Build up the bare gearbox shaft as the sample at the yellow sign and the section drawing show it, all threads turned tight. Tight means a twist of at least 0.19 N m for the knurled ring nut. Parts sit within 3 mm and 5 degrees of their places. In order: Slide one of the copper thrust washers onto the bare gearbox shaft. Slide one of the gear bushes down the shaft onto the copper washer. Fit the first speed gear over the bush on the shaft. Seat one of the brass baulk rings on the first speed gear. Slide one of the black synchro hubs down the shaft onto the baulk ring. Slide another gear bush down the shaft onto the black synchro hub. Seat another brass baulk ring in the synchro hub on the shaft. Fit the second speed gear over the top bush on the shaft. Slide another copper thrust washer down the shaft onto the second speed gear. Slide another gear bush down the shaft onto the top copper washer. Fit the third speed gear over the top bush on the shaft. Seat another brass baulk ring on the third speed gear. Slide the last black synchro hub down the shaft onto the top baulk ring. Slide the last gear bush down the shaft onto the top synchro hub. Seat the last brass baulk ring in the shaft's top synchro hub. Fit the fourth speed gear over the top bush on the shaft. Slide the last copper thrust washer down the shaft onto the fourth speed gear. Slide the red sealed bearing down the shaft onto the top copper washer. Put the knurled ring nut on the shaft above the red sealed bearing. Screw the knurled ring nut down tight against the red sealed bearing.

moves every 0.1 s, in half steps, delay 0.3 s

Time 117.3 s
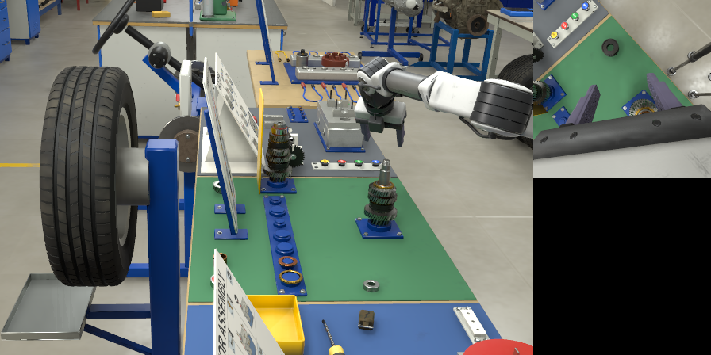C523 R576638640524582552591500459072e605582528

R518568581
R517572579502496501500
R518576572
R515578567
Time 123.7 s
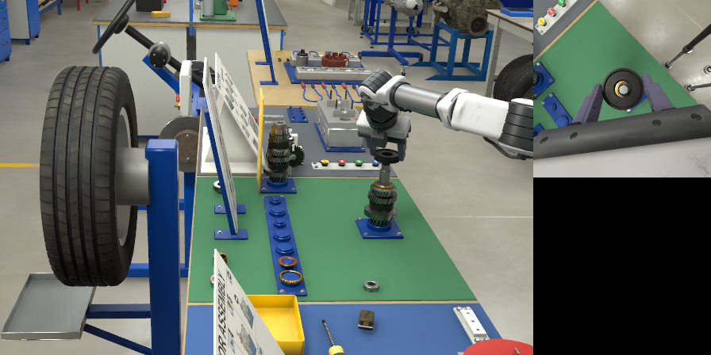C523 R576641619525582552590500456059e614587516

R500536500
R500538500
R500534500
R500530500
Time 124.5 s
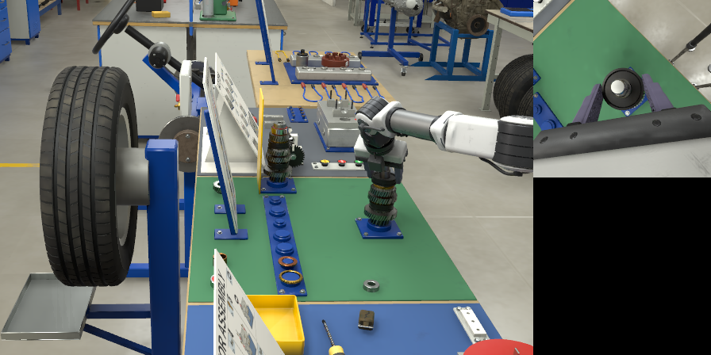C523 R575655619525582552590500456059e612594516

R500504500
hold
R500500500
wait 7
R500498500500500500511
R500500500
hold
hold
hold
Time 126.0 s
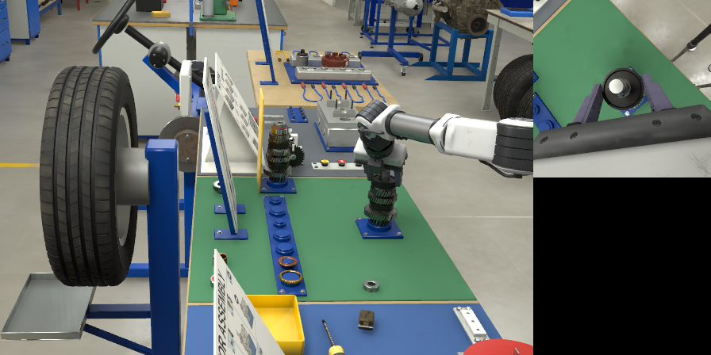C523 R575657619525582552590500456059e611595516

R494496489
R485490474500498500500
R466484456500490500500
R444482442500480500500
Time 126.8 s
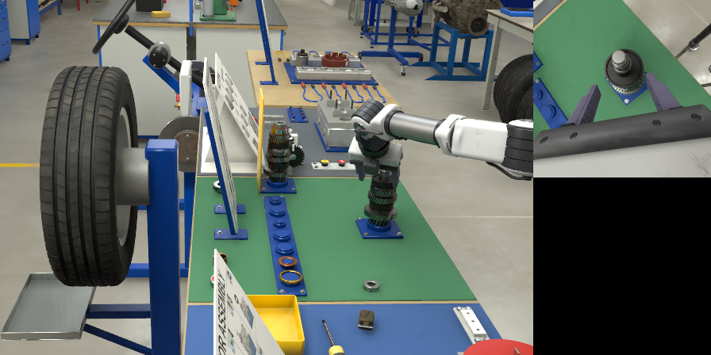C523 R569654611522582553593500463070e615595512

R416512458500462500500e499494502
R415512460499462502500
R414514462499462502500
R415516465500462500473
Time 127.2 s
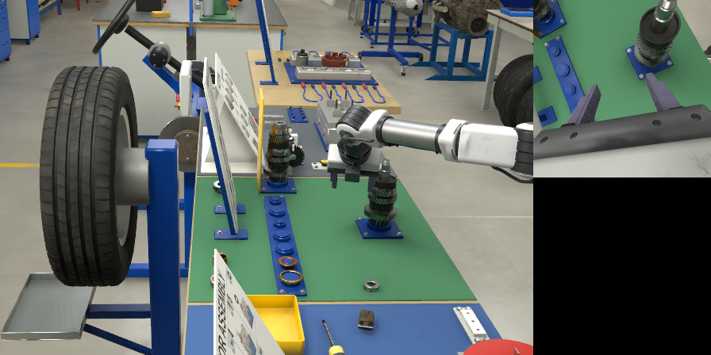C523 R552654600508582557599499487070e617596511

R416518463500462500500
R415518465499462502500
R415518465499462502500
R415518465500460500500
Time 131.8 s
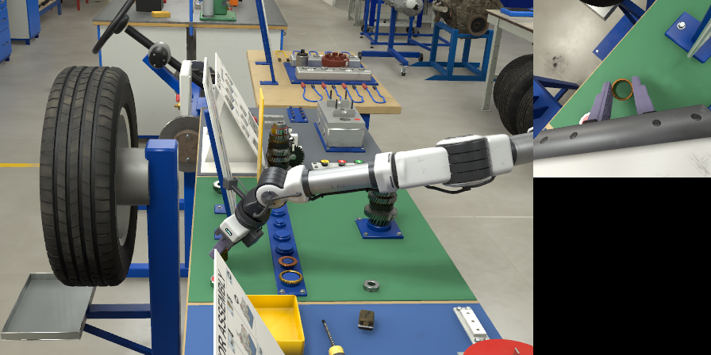C523 R480680568452582532554500584030e594610536

R585444546500540500500
R587448547500540500500
R589452546501540498500
R589456546501540498500
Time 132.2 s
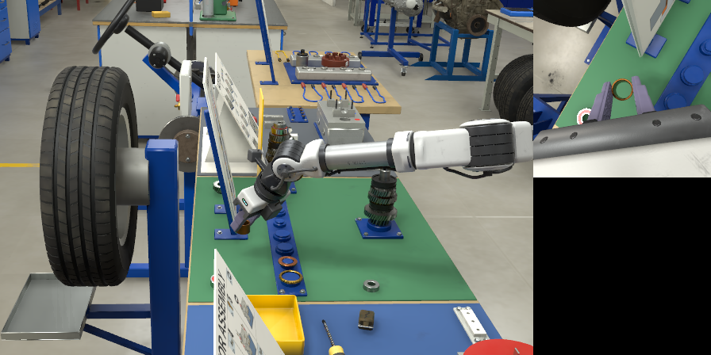C523 R496665577461582542574500567030e602598525

R589458546501540498500
R588460548501538498500
R590462549501538498500
R593464547500540500500
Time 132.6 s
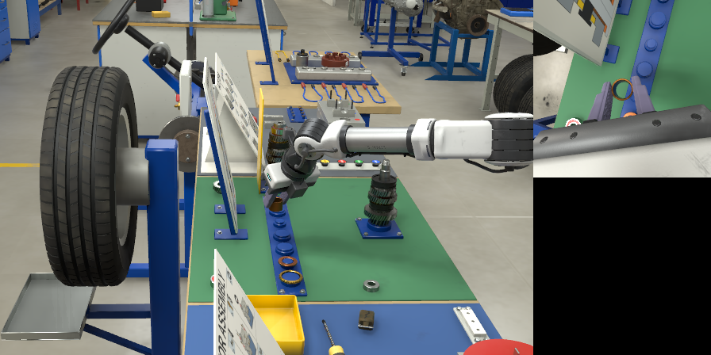C523 R513656586475582551590500544030e609593519

R593464547500540500500
R593464547501540498500e516480492
R593464547501540498500e513482495
R595466548501540498500
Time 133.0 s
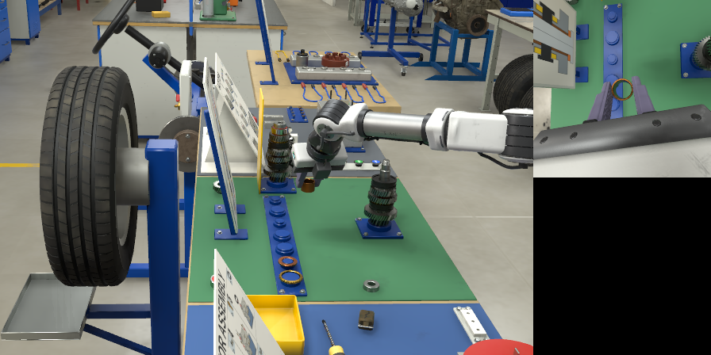C523 R530649595487582556598500522030e613591516

R595466548500538500500
R595468548500538500500
R594472546501538498500
R590476544501538498500
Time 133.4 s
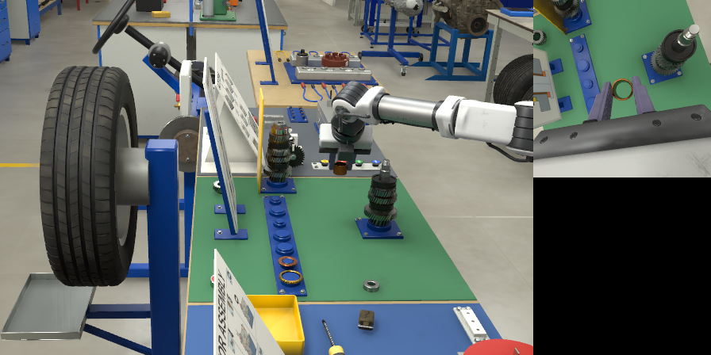C523 R549642605503582557600500495030e616587514

R579482539501534498500
R564490533500528500500e489498511
R545500523500520500500e490500509
R527506513500514500500e493500506
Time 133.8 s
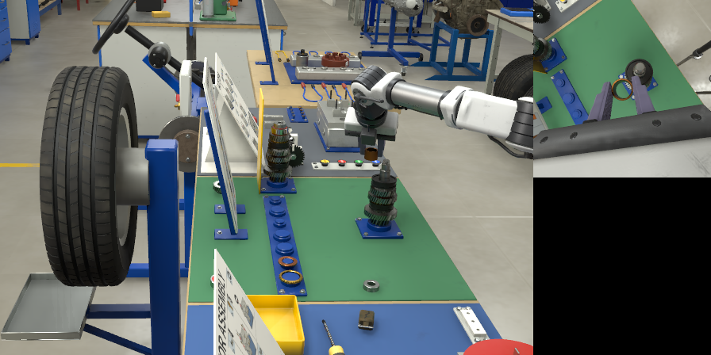C523 R567636614518582554595500469030e616586514

R513506505
hold
hold
hold
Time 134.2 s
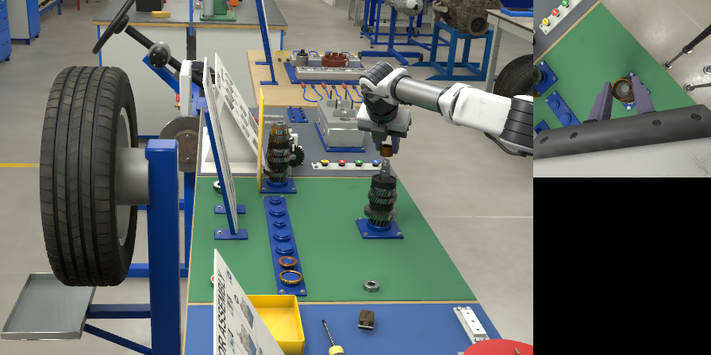C523 R575636619525582551590500457030e614586516

R499514502
R499526502
R502534501501502498500
R500536500
R500538500
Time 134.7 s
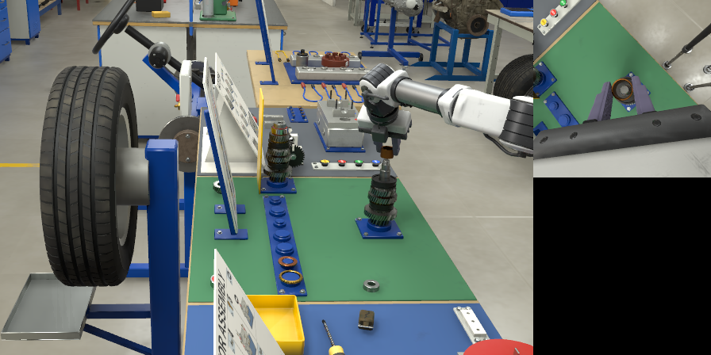C523 R576638619525582551590500457030e614586516

R500536500
R500534500
R500532500
R500526500
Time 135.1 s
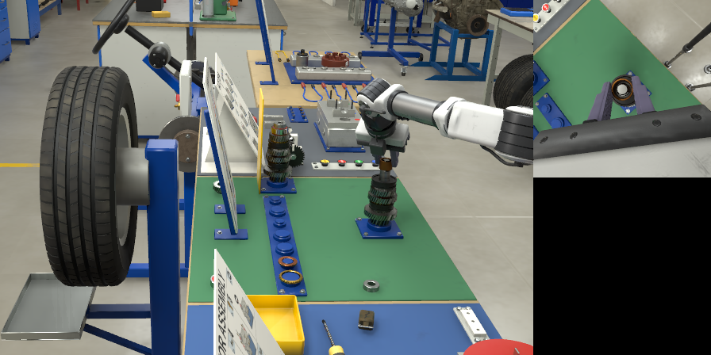C523 R576646619526582551590499456030e612590516

R500518500
R500510500
hold
R500504500500500500500
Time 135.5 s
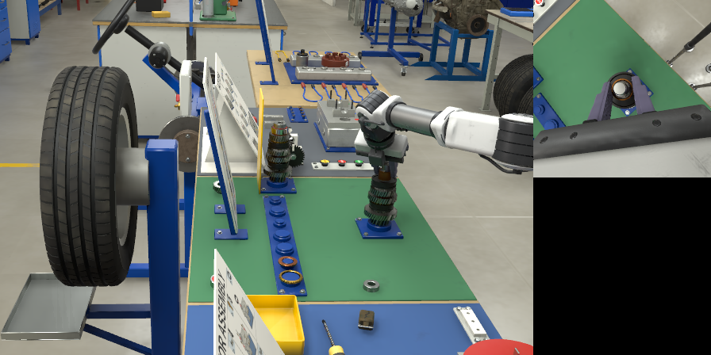C523 R576652619526582551590499456030e612593516

hold
R500500500
hold
hold
hold
R500500500500500500511
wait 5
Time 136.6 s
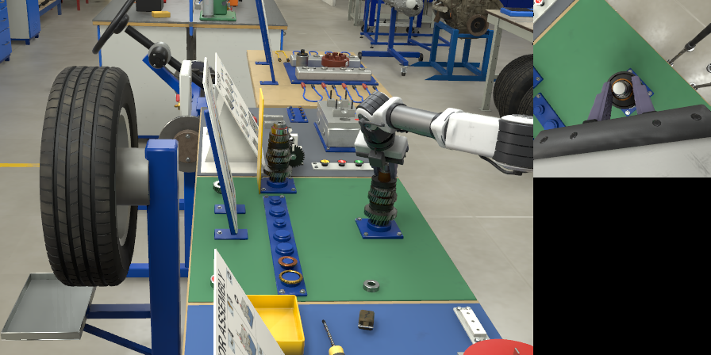C523 R576652619526582551590500456030e612594516

R498500499500500500521
R493494486
R484488470500498500500
R468482448500494500500
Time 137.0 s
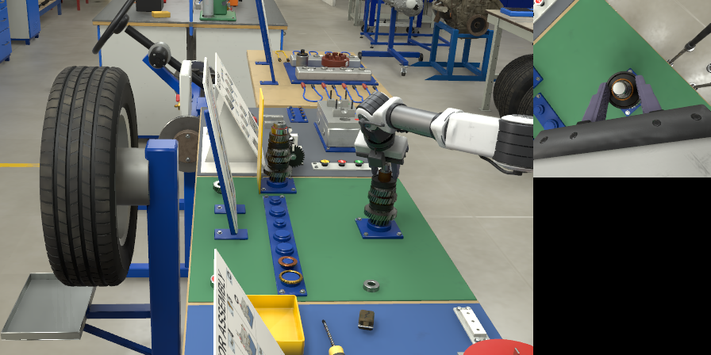C523 R576652619526582551590500456041e612594516

R455484431500492500500
R441492419500490500500
R433502416500486500500
R431512417500484500500
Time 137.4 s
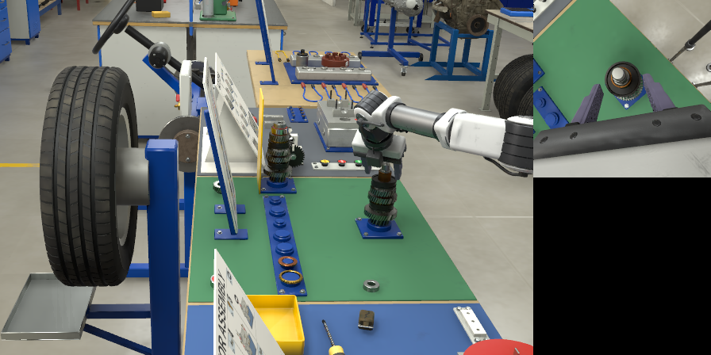C523 R572650613525582552590500457062e614594513

R430520419500482500500e511510489
R427526420500482500500
R426528422499480502500
R426530422499480502500
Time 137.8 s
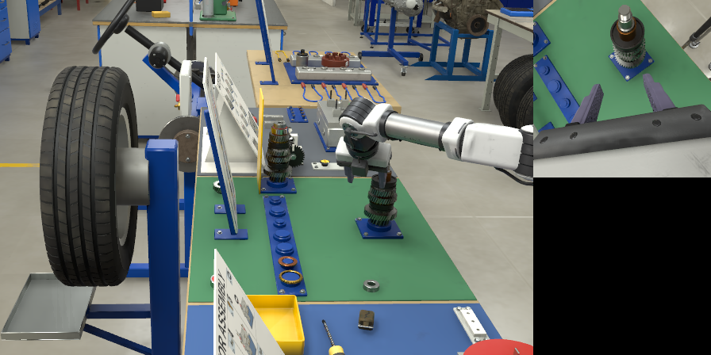C523 R560650596520582554594500466062e619597509

R426532422497480501500
R428534424498482499500
R427536426500482500500
R429538427500480500500
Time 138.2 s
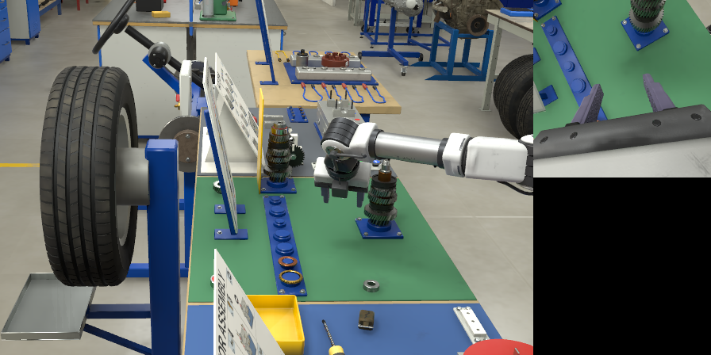C523 R545655579512582557598500479062e619600508

R430540428499480502500
R437540437499484502500
R448540448499486502500
R464536466497490501500
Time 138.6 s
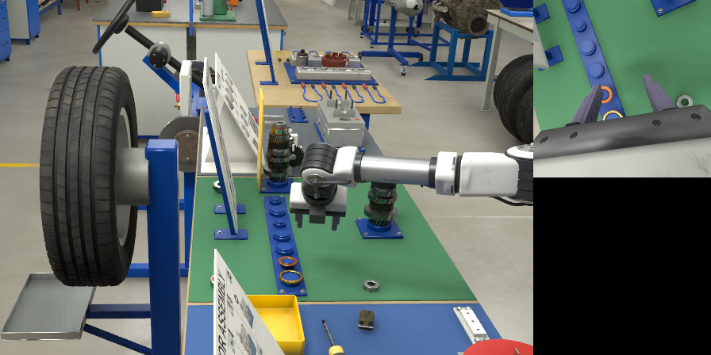C523 R530663563505582558600499492062e615606511

R480530481497494501500
R490518492
R497508497500498500500
hold
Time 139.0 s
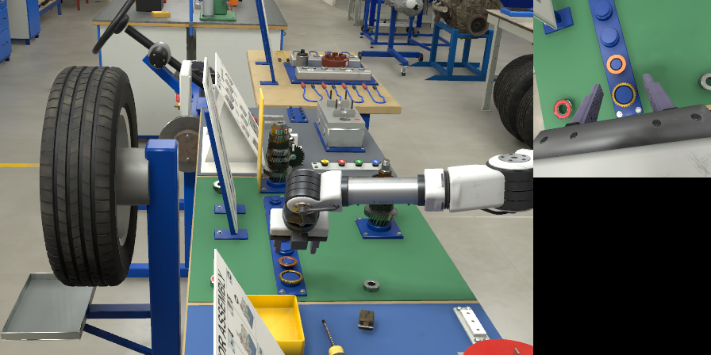C523 R520671552499582557600500502062e609613516

R500500500
hold
R499510502
R500522500
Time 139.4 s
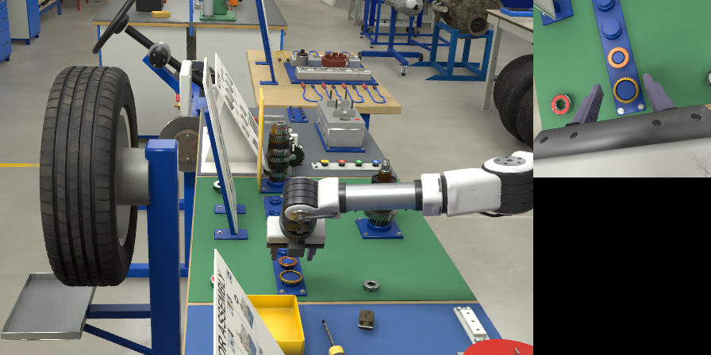C523 R519673551498582557600499504062e609613516

R500534500
R500540500
R500538500
R500530500
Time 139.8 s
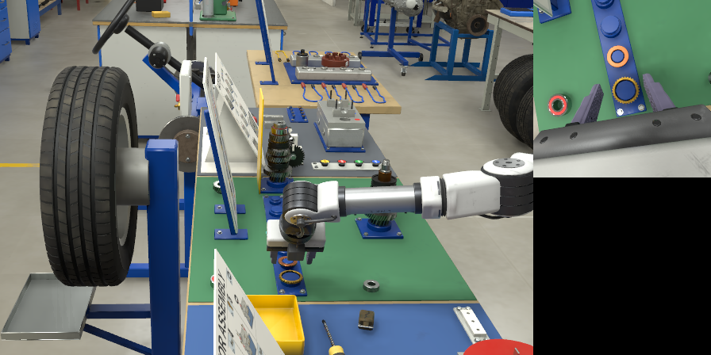C523 R519676551498582557600499504062e609615516

R500520500
R500512500
hold
hold
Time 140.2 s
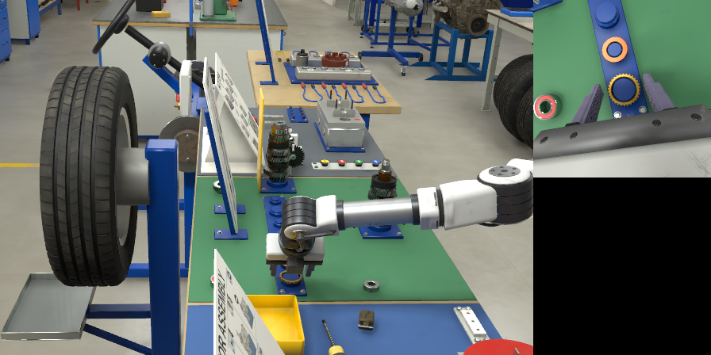C523 R519683551498582557600499504062e609619517

R500500500500500500460
R500500500500500500460
R500500500500500500460
R500500500500500500460
R500500500500500500490
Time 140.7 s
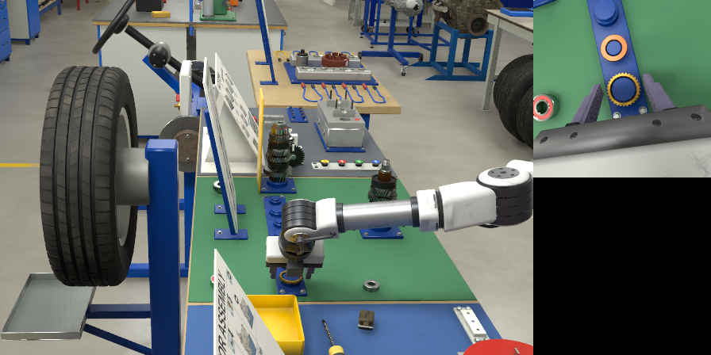C523 R519684551498582557600500504062e609619517

R500500500500500500490
R500500500500500500490
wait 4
R499478502
R501456509500502500500
R503432529500506500500e501456498
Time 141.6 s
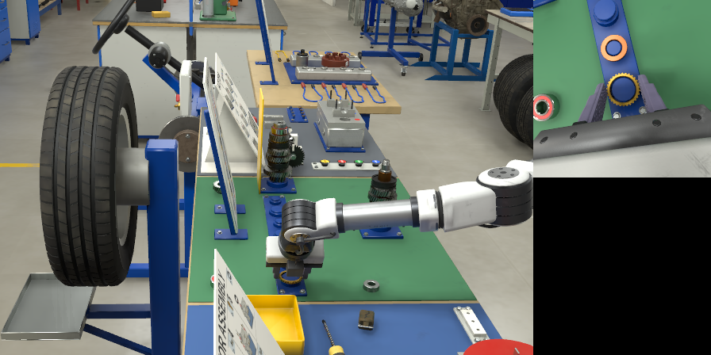C523 R519684551498582557600499504048e608619517

R507424555500510500500
R513426577500512500500
R520436588500514500500
R528442594500514500500
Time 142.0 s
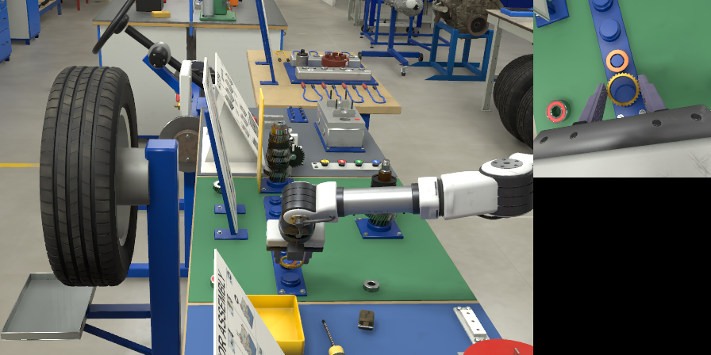C523 R519674555500582557600500501048e609615517

R533446596502516501500
R542450596503516499500
R548452594501516498500e496466509
R556454588500516500500e500462506
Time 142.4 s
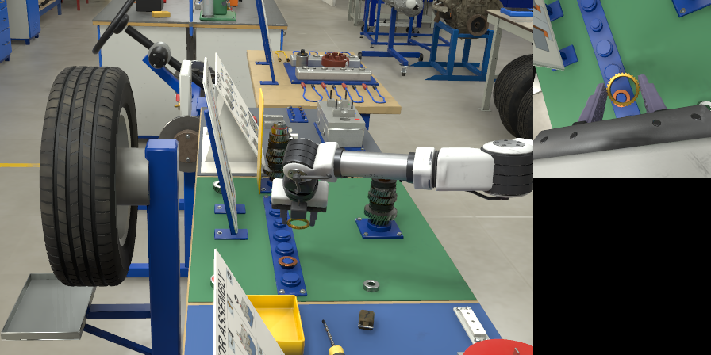C523 R523661573505582557600500492048e608606518

R564454585500518500500
R572456578501518498500
R578458574501516498500
R584462568503516499500
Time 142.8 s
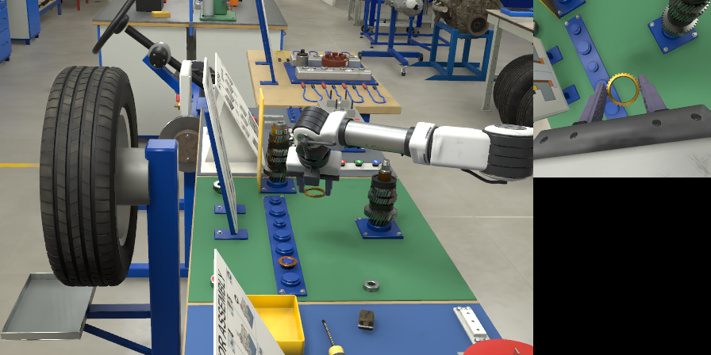C523 R534651593511582556598500480048e607599519

R591464562502516501500
R596468555500516500500e516470494
R597472547500514500500e516472494
R591478536501514498500e516478492
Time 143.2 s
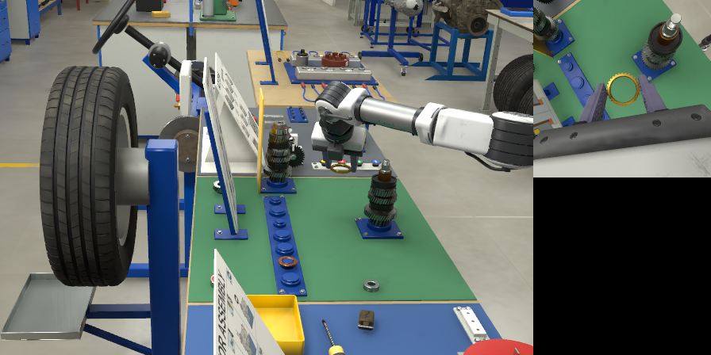C523 R550643608518582554595500469048e608594519

R578488526501512498500
R556500517501508498500
R537508509501506498500
R518508503
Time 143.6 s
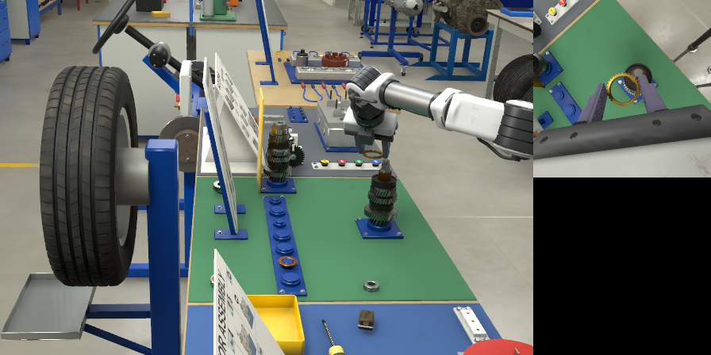C523 R569638617523582552591500459048e612588517

hold
hold
hold
R500514500
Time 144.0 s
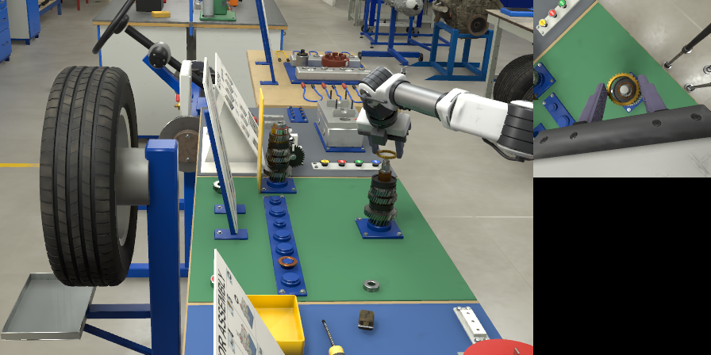C523 R575639619526582552590500456048e613588516

R499530502
R501544503
R500548500
R500546500
R500536500
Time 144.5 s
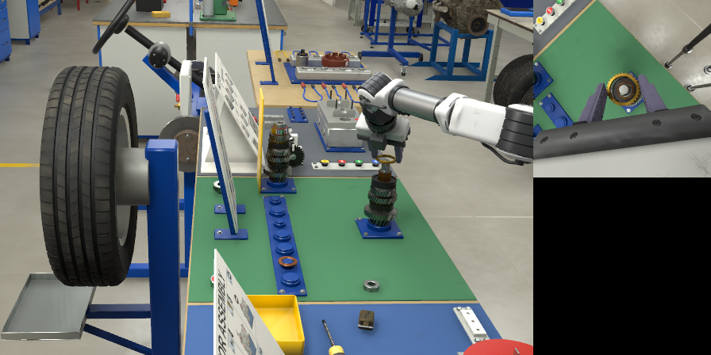C523 R575643619526582552590500456048e613590516

R500526500
R500520500
hold
hold
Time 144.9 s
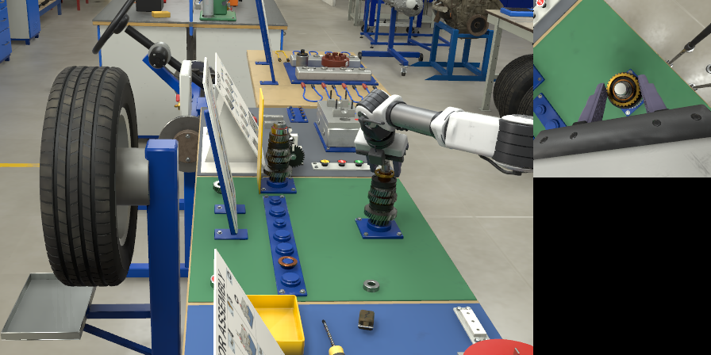C523 R575651619526582551590499456048e612594516

R501504498500500500511
hold
hold
hold
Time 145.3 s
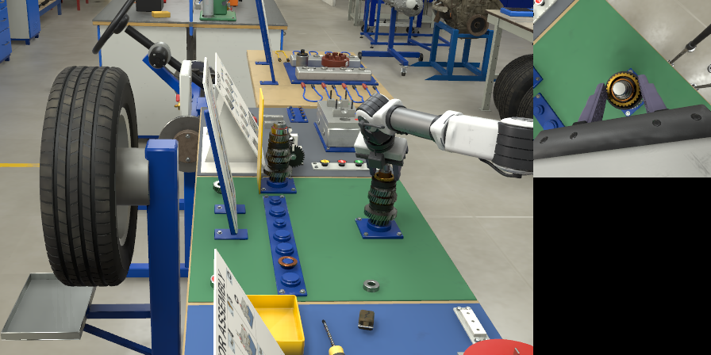C523 R575653619525582552590500456048e612595516

hold
hold
R500496500
R500480500
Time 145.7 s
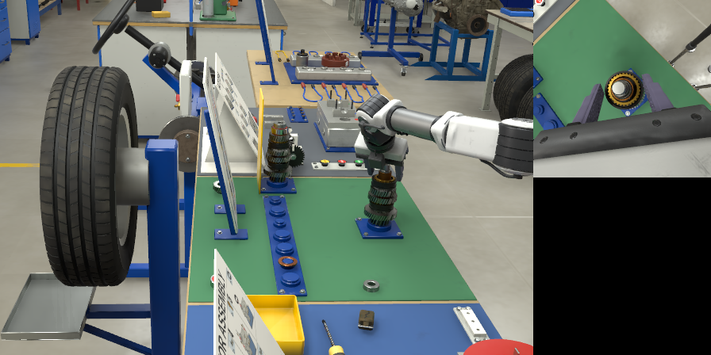C523 R576653619525582552590500456060e612595515

R500458500
R500434500e507462505
R500416500
R500416500
